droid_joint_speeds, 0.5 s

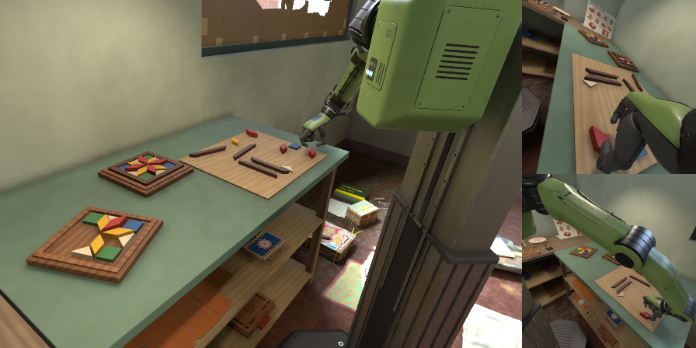R joints -60 62 41 63 53, 35 -622 46, 0 8 -100, 97 23 2, 21, tips 17 21 107, 17 72 108, 6 43 74, -10 40 66. Torso joints 817. Base. Camera 407 603 572, -13 -87 -47, -99 10 9

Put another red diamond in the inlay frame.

[0.04, -0.07, 0.04, -0.17, -0.07, 0.78, 0.000, 0.000, 0.000, 0.000, 0.000, 0.000, 0.000, 0.000, 0.000, 0.000, 0.000, 0.000, 0.000, 0.000, 0.000, 0.000]
